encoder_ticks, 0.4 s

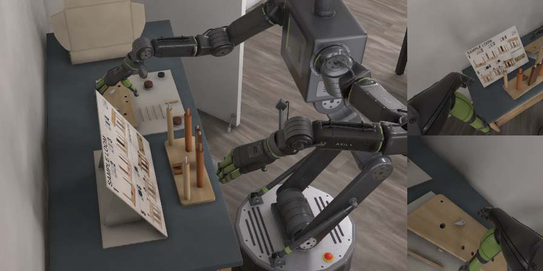R joints 46 18 -23 63 21 -63 9, 670 -250 55, 4 -4 -100, 100 5 4, 96, tips 15 -23 117, 21 117 117, 4 117 119, -13 118 115, -28 115 94. L joints 70 107 -61 114 110 -55 7, 376 424 299, 4 -27 -96, -99 8 -7, 96, tips 15 12 123, 21 -106 124, 4 -106 125, -13 -107 122, -28 -104 102. Torso joints 448. Base. Camera 684 1453 1410, -14 -72 -68, -98 20 0
2566,2253,1785,2761,2290,1329,2148,96,15,-23,117,21,117,117,4,117,119,-13,118,115,-28,115,94,2843,3260,1357,3348,3304,1427,2124,96,15,12,123,21,-106,124,4,-106,125,-13,-107,122,-28,-104,102,448,0,0,2048

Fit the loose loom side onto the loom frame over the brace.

2588,2248,1799,2704,2321,1338,2129,96,15,-23,117,21,117,117,4,117,119,-13,117,115,-28,115,94,2843,3260,1357,3348,3305,1426,2123,96,15,12,123,21,-106,124,4,-106,125,-13,-107,122,-28,-104,102,448,0,0,2048
